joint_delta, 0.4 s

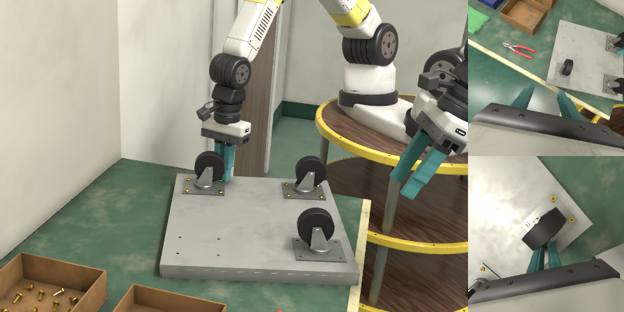R joints -15 45 -5 103 -8 32 -13, 608 -45 46, 4 3 -100, 51 -86 -1, 11. L joints 98 43 83 108 -41 51 -33, 517 435 229, 36 -20 -91, -48 -88 0, 56. Camera 1244 1061 655, -47 -79 -40, -87 49 6

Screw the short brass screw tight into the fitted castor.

R603508626479373539148489 L501501500500500500499500
